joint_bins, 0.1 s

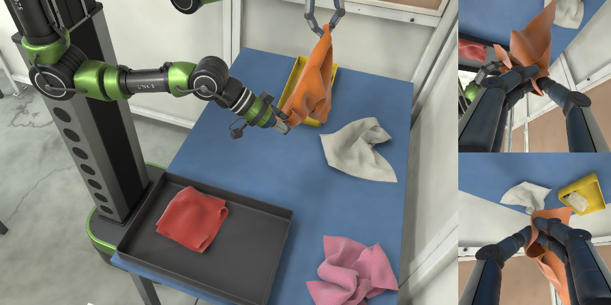R joints -12 -7 107 -10 -43 -110, 564 -61 257, 43 58 -69, -80 60 1, 0, tips 0 -7 144, 12 6 146, -12 7 147. L joints -7 12 120 -2 -80 -145, 596 117 417, 25 -37 -90, 93 34 12, 0, tips 0 7 146, 12 -3 146, -12 -4 148. Torso joints 823. Base. Camera 682 -713 892, -24 61 -75, 93 37 0

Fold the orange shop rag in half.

133 125 128 139 134 118 62 128 125 128 128 130 128 128 130 127 127 130 128 129 125 126 0 128 128 128 128 128 128 128 128 128 128 128 128 128
